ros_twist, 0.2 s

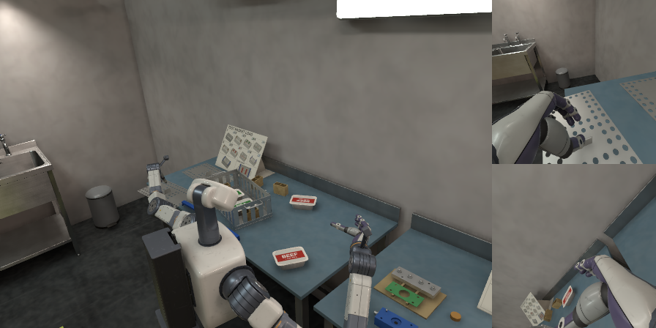R 534 -133 262, 4 100 6, 99 -3 -13, 96, tips 15 -12 123, 21 106 124, 4 106 125, -13 107 122, -28 104 102. L 142 1009 96, 45 24 -86, 30 -95 -10, 23, tips 15 -28 124, 23 -65 126, 6 -65 125, -10 -41 66, -22 -39 60. Base. Camera -254 -949 1013, 40 82 -41, 88 -48 -9

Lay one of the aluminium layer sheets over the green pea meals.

right_twist: {linear: {x: 0.000, y: 0.000, z: 0.000}, angular: {x: 0.00, y: 0.00, z: 0.00}}
right_gripper: {position: 0.096}
right_thumb: {thumb_x: 0.000, thumb_y: 0.000, thumb_z: 0.000}
right_index: {index_x: 0.000, index_y: 0.000, index_z: 0.000}
right_middle: {middle_x: 0.000, middle_y: 0.000, middle_z: 0.000}
right_ring: {ring_x: 0.000, ring_y: 0.000, ring_z: 0.000}
right_little: {little_x: 0.000, little_y: 0.000, little_z: 0.000}
left_twist: {linear: {x: 0.022, y: 0.011, z: -0.098}, angular: {x: 0.00, y: 0.00, z: 0.00}}
left_gripper: {position: 0.022}
left_thumb: {thumb_x: 0.000, thumb_y: 0.000, thumb_z: 0.000}
left_index: {index_x: 0.000, index_y: 0.000, index_z: 0.000}
left_middle: {middle_x: 0.000, middle_y: 0.000, middle_z: 0.000}
left_ring: {ring_x: 0.000, ring_y: 0.000, ring_z: 0.000}
left_little: {little_x: 0.000, little_y: 0.000, little_z: 0.000}
cmd_vel: {linear: {x: 0.000, y: 0.000}, angular: {z: 0.00}}
